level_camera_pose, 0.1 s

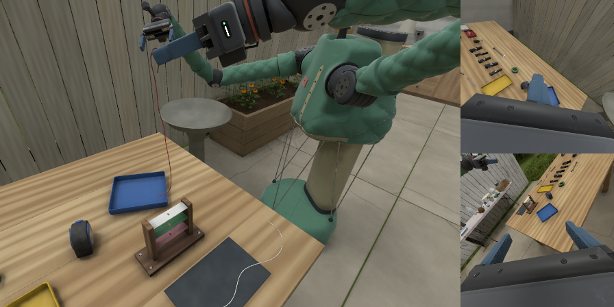R -276 175 999, 10 41 -91, -96 28 2, 110. L -91 77 363, -89 44 10, 11 0 99, 0. Camera 534, 4 55 83, 100 -7 0
R431544500510541409404528502110 L477519341411544510511500599000

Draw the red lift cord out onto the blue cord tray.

hold
